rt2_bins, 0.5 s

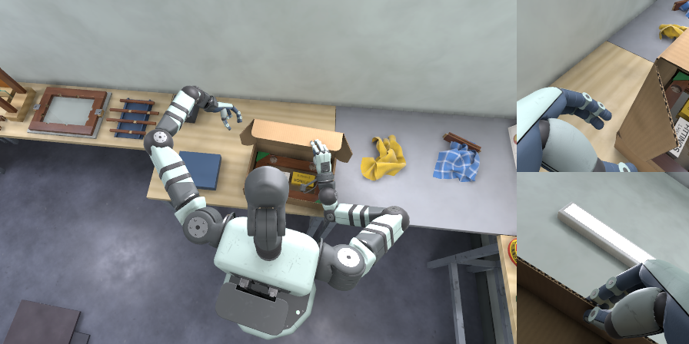R 503 -40 312, 85 49 -20, 22 1 97, 0, tips 13 35 104, 21 45 106, 6 46 105, -9 37 47. L 531 296 267, -47 -55 -69, -88 34 32, 50, tips 12 -8 104, 20 -70 105, 5 -70 105, -8 -33 56. Base. Camera -83 -48 1397, 36 15 -92, 29 -95 -4

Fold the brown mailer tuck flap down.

0 132 128 112 130 107 129 255 128 128 128 128 128 128 128 128 128 128 128 128 128 128 128 128 128 128 96 128 128 128 128 128 128 128 128 128 128 128 128 128 128 128
